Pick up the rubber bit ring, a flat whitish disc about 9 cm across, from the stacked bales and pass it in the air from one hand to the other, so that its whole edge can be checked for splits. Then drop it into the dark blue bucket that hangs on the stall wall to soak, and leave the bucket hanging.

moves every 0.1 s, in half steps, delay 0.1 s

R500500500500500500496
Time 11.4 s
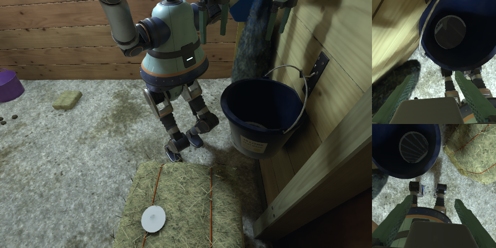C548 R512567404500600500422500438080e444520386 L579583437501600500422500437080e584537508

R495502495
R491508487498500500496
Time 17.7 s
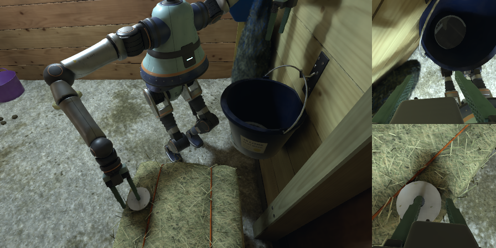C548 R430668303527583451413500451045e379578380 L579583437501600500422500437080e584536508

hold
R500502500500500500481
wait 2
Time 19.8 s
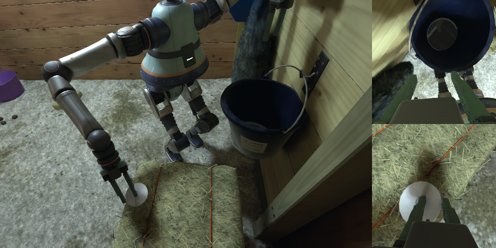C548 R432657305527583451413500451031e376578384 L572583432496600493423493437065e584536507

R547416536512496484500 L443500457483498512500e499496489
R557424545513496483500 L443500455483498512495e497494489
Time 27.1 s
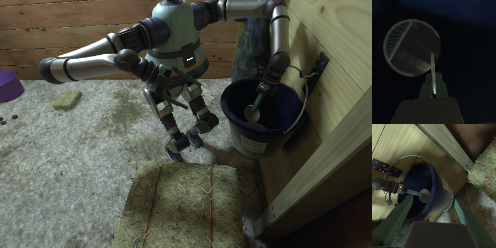C548 R493600370580559494444571456080e375575384 L562656400475596489421473444005e587568473

Re500500500 L493576496e489538479
L495554497
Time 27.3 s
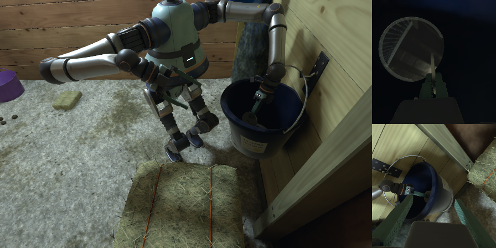C548 R493600370580559494444570456080e375575384 L562666400475596489422473444005e586574470

L496536499
L498518500
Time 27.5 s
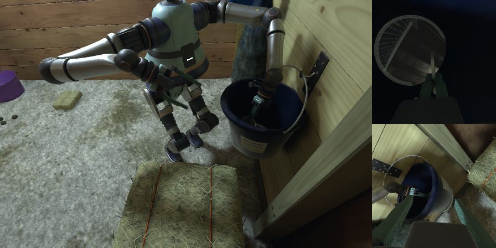C548 R493600370580559494444571456080e375575384 L561671400475596489422473444005e585577469

hold
hold
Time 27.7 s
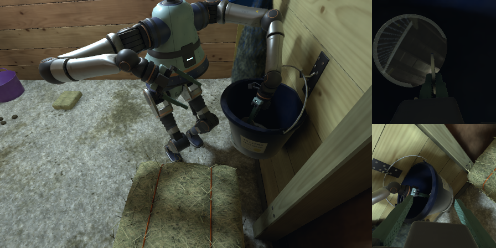C548 R493600370580559494445571456080e375575384 L561673400475596489422473444005e584579468

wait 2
L500500500500500500515
hold
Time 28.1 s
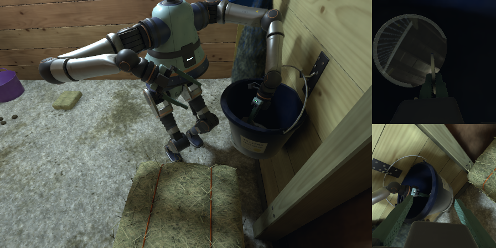C548 R493600370580559494445571456080e375575384 L561673400475596488422473444005e584579468

hold
hold
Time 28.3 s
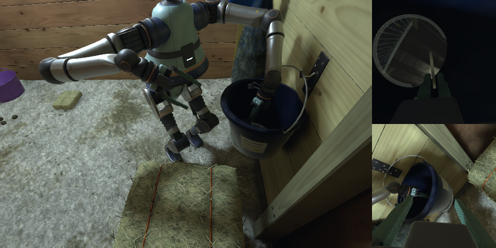C548 R493600370580559494445571456080e375575384 L561673400475596488422473444016e584579468

L500498500500500500509
L502490500
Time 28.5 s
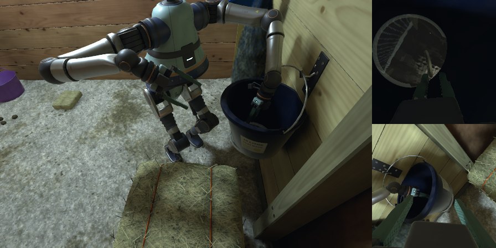C548 R493600370580559494445571456080e375575384 L561673400475596488422473444020e584579468

L504478501500500500510
L504458501
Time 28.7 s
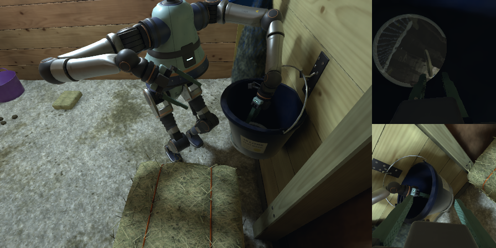C548 R493600370580559494445571456080e375575384 L561672400475596488421473444029e584579468

L505440503500500500511
L507426506e508454517
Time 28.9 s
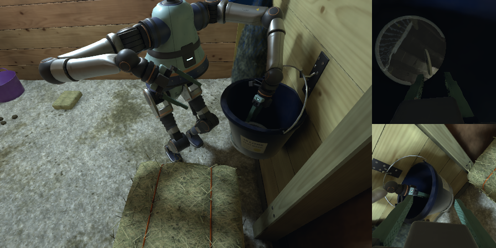C548 R493600370580559494445571456080e375575384 L562668400475596488422473444039e585576470

L507414506500500500510e507448520
L505412505e505452520
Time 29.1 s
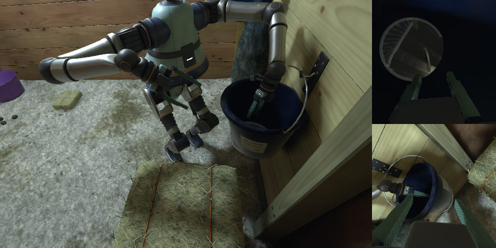C548 R493600370580559494445571456080e375575384 L562660400476596488422473444049e586571472

L502412507502502500510e503454521
L500410506e501456521
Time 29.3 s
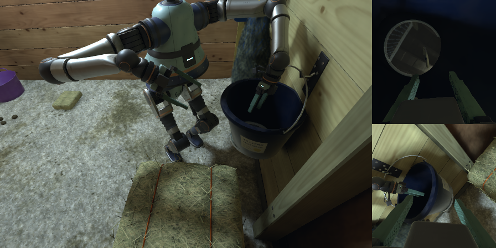C548 R493600370580559494445571456080e375575384 L563650401476596488421473444057e587566474

L498410508500500500510e499458518
L496412507e499458522
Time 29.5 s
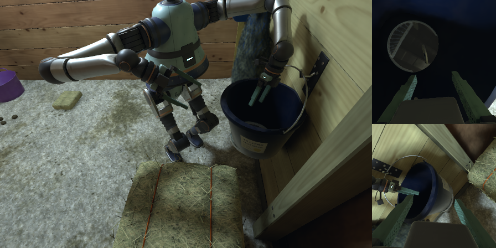C548 R493600370580559494445571456080e375575384 L563640402476596489421474445067e587561476

L496414507500500500505e496460517
L494428507e495468513
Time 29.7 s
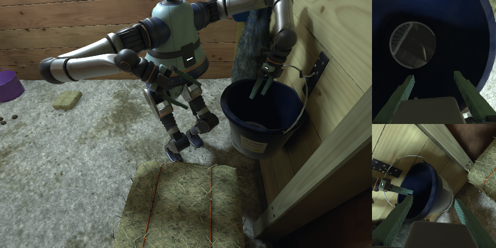C548 R493600370580559494445571456080e375575384 L563630403476596488421474444076e587556479

L495444505e496476509
L495462505e497484505
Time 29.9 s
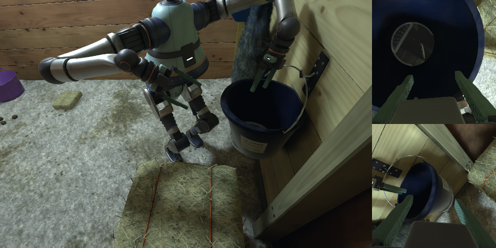C548 R493601370580559494445571456080e375575384 L562622403476596488421474444080e586552481

L498476501e497490503
Le498496500
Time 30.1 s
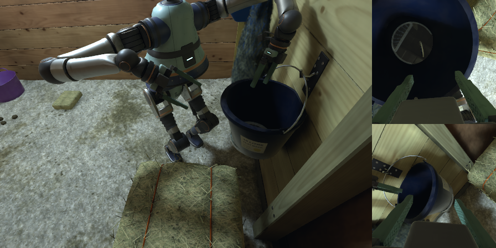C548 R493600370580559494445571456080e375575384 L562617404476596488421474444080e586550482

L500498500
L500500500
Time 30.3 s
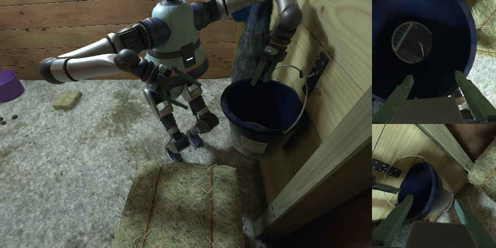C548 R493601370580559494444571456080e375575384 L561616404476596489421474444080e586550482

hold
L500502500500500500460
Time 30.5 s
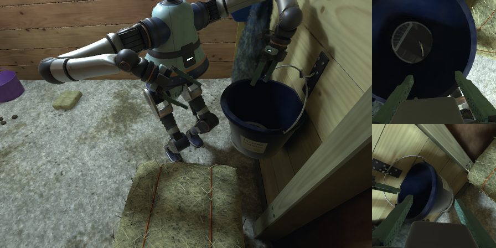C548 R493600370580559494445571456080e375575384 L561616404476596489421474444080e586550482

L500510498502500500460
L499524498502500500460
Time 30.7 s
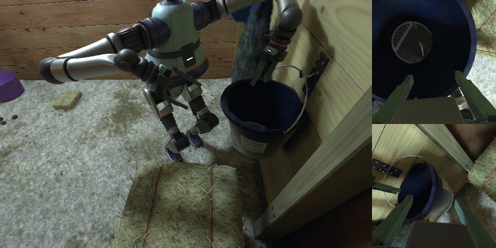C548 R493600370580559494445571456080e375575384 L561616404476596489421474444078e586550482

L498548493504502501460
L496572491504502499460
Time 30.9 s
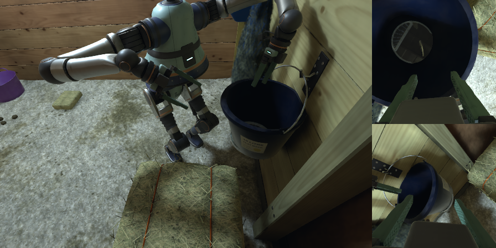C548 R493600370580559494445571456080e375575384 L561619404476596489421474444060e586551481

L495588488507500498460e495534464
L491598487507500498460e490538456
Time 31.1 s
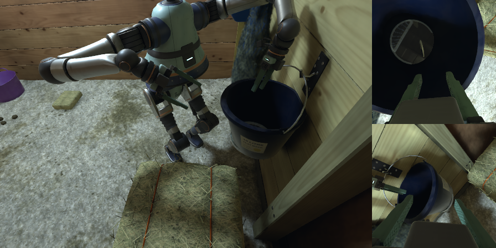C548 R493600370580559494444571456080e375575384 L561626403476597491421475444042e586555478

L489600485507502498467e488546456
L487604484506502500500e485554453
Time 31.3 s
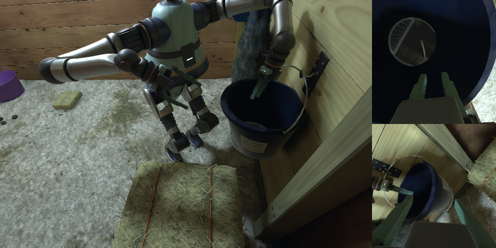C548 R493600370580559494444571456080e375575384 L560636401476597494421477444024e585559473

L485604484506502500500e481556454
L485602484507500498500
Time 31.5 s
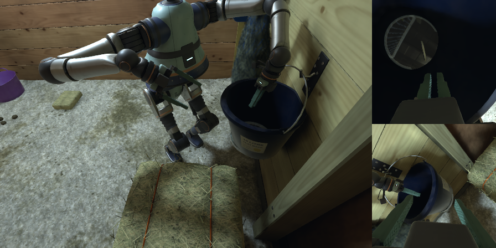C548 R493600370580559494444570456080e375575384 L559648399476597497420479444006e583565468

L485602484
L487604486
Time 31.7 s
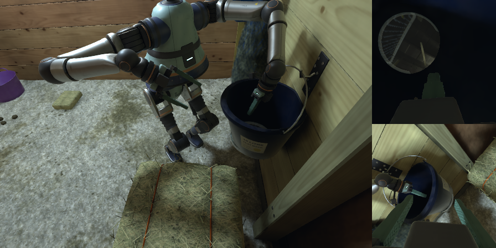C548 R493600370580559494444570456080e375575384 L557659398477597500420481443000e581571463

L488602489
L490600491e469568474
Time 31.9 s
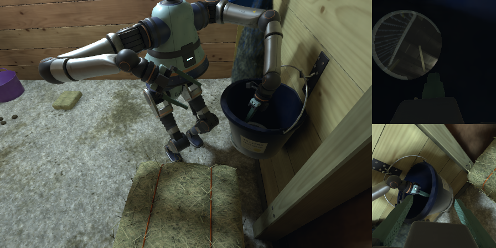C548 R493600370580559494444570456080e375575384 L556670396477597500420481443000e578579459

L493586494e470558478
L495566497e475546483
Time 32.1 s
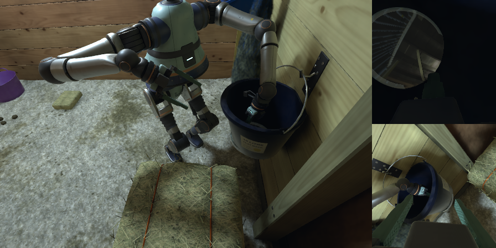C548 R493601370580559494444570456080e375575384 L554681395477597500420481443000e575587456

L497544497
L502526500
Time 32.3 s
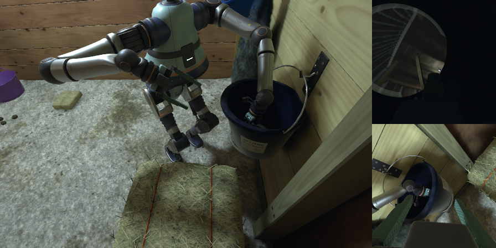C548 R493600370580559494444571456080e375575384 L554689395477597500420481443000e572592455

L513510507
L524502518
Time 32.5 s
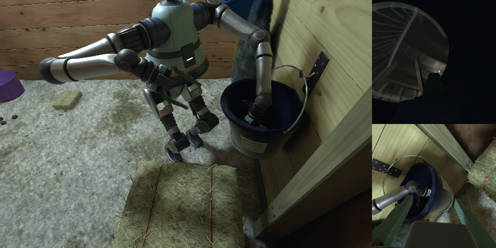C548 R493600370580559494444571456080e375575384 L554692395477597500420481443000e571594455

L533498525
L538496528
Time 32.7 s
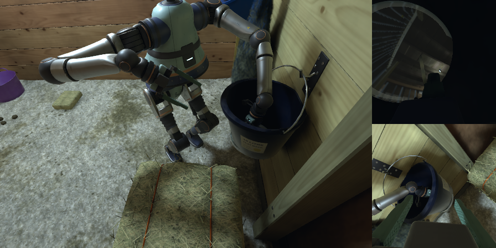C548 R493600370580559494445571456080e375575384 L556692396477597500420481443000e572594456

L533496525
L524498518
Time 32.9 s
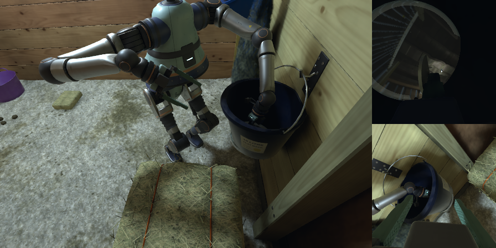C548 R493600370580559494445571456080e375575384 L560692399477597500420481443000e575593459

L512500509
L505500503
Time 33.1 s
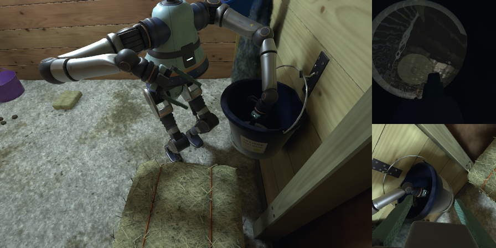C548 R493600370580559494445571456080e375575384 L563692401477597500420481443000e577593461

hold
hold
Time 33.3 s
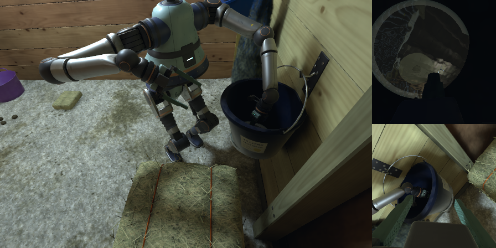C548 R493600370580559494445571456080e375575384 L564692402477597500420481443000e577593461

L500488500
L498474500
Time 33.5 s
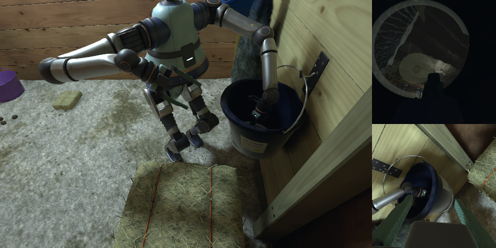C548 R493600370580559494445571456080e375575384 L564692402477597500420481443000e577593461

L500452500e514462503
L498432500500500500510e517446506
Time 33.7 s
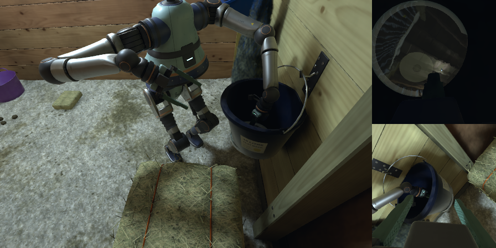C548 R493600370580559494445571456080e375575384 L564689402477597500420481443000e578591462

L498412500500500500508e519436513
L496402499502502500523e516434517
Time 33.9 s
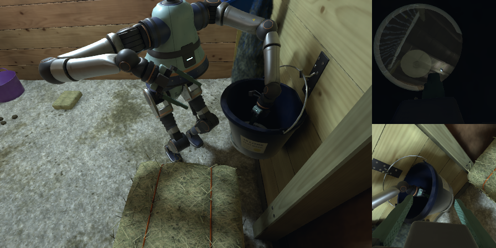C548 R493600370580559494445571456080e375575384 L563682402478597500420481443000e580585463

Re500500498 L498396500e514434518
L495400503502500500533e512442519
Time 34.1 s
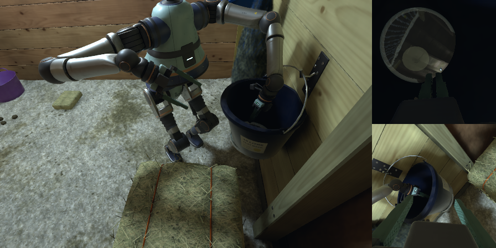C548 R493600370580559494445571456080e375575384 L563671402478597500419482444009e582578465

L494398500e507438520
L494398500500500500532
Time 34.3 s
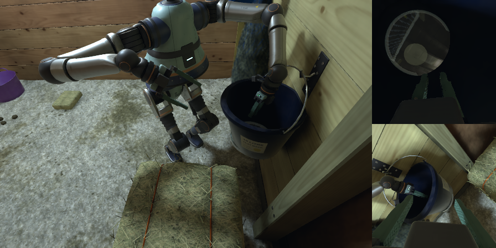C548 R493600370580559494445571456080e375575384 L563660402478598500419482444027e583571467

L493398502
L493398502500500502532
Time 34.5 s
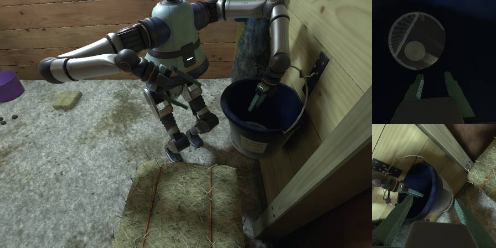C548 R493601370580559494445571456080e375575384 L562649402478598500419482443045e584565469

L493400502e496448517
L493400502500500500518
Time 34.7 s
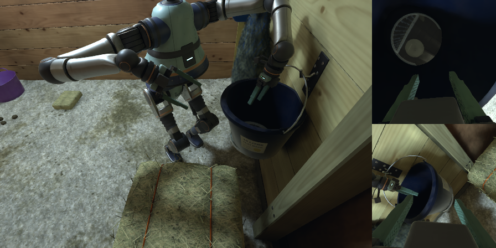C548 R493600370580559494445571456080e375575384 L561638403478598500420482443063e584560471

L495414503
L497432503
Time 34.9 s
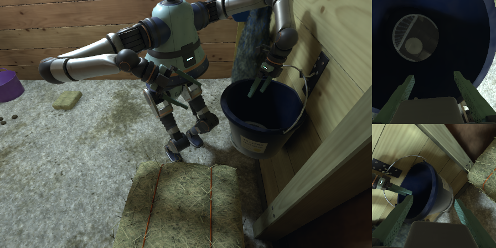C548 R493600370580559494445571456080e375575384 L561627403478598500420482443080e583554473

L498456501
L498474501
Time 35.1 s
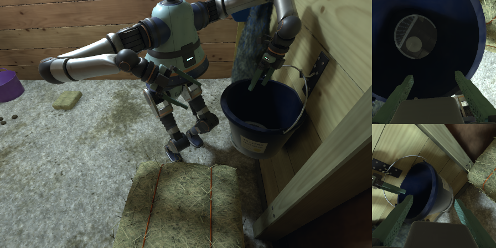C548 R493600370580559494445571456080e375575384 L560619403478598500420482443080e583551474

L500488500
hold
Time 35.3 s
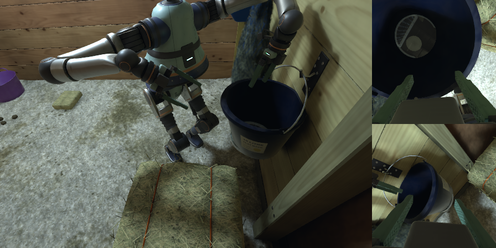C548 R493600370580559494445571456080e375575384 L560616404478598500420482443080e583549475

L500502500
hold
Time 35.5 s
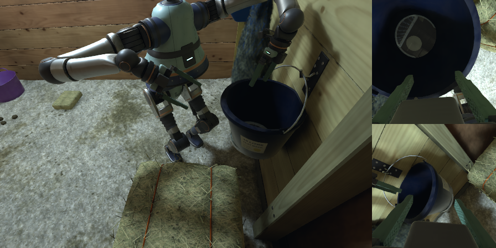C548 R493600370580559494445571456080e375575384 L560616404478598500420482443080e583549475

hold
hold
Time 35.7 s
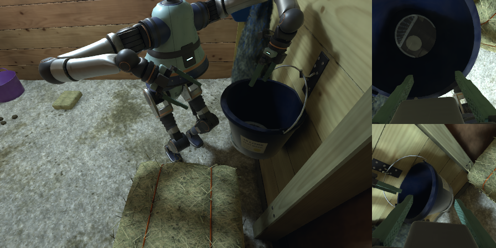C548 R493600370580559494445571456080e375575384 L560616404478598500420482443080e583549475

hold
hold
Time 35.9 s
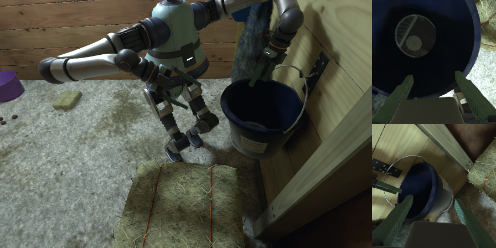C548 R493600370580559494445571456080e375575384 L560616404478598500420482443080e583549475

hold
hold
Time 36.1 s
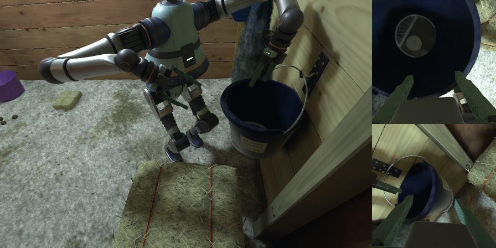C548 R493600370580559494445571456080e375575384 L560616404478598500420482443080e583549475

hold
hold
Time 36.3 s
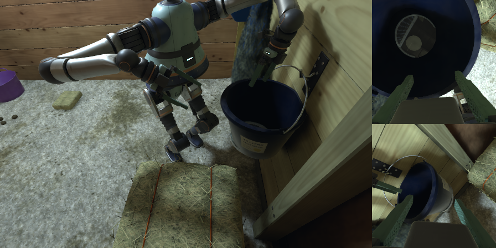C548 R493600370580559494445571456080e375575384 L560616404478598500420482443080e583549475

hold
hold
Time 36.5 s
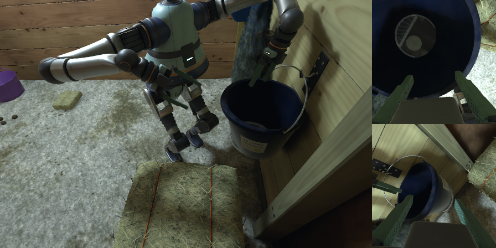C548 R493600370580559494445571456080e375575384 L560616404478598500420482443080e583549475

hold
hold
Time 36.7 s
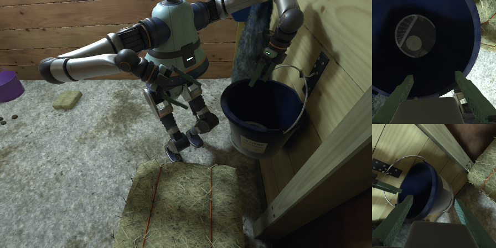C548 R493600370580559494445571456080e375575384 L560616404478598500420482443080e583549475

hold
hold
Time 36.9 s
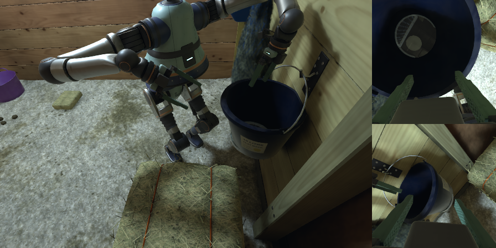C548 R493600370580559494445571456080e375575384 L560616404478598500420482443080e583549475

done
